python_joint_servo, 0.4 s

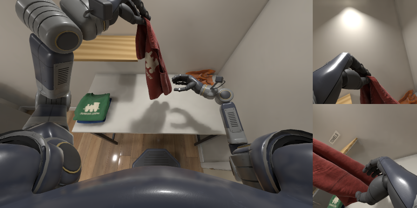R joints 81 29 -81 100 98 -54 16, 473 -102 262, -5 98 -20, 100 5 0, 54, tips 15 13 124, 21 81 125, 4 82 125, -13 82 122, -28 84 110. L joints 34 73 -40 119 50 -69 49, 491 35 546, 46 -61 -64, -73 16 -67, 0, tips 14 -41 125, 23 -51 126, 5 -51 126, -13 -47 121, -28 -49 109. Torso joints 630. Base. Head 0 60. Camera 100 1 695, 50 0 -87, 0 -100 0
right.servo_j([1.415, 0.502, -1.415, 1.743, 1.704, -0.942, 0.283])
right.gripper.move(0.054)
right.move_thumb(0.015, 0.013, 0.124)
right.move_index(0.021, 0.081, 0.125)
right.move_middle(0.004, 0.082, 0.125)
right.move_ring(-0.013, 0.082, 0.122)
right.move_little(-0.028, 0.084, 0.110)
left.servo_j([0.597, 1.265, -0.699, 2.072, 0.874, -1.210, 0.861])
left.gripper.move(0.000)
left.move_thumb(0.014, -0.041, 0.125)
left.move_index(0.023, -0.051, 0.126)
left.move_middle(0.005, -0.051, 0.126)
left.move_ring(-0.013, -0.047, 0.121)
left.move_little(-0.028, -0.049, 0.109)
torso.move(0.630)
base.move(0.000, 0.000, 0.000)
head.move(-0.001, 1.046)

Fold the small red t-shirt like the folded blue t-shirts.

right.move_index(0.021, 0.082, 0.125)
left.servo_j([0.596, 1.266, -0.700, 2.072, 0.874, -1.210, 0.861])
left.move_thumb(0.019, -0.072, 0.110)
left.move_index(0.019, -0.033, 0.117)
left.move_middle(0.005, -0.042, 0.121)
left.move_little(-0.028, -0.050, 0.109)
head.move(-0.003, 1.044)
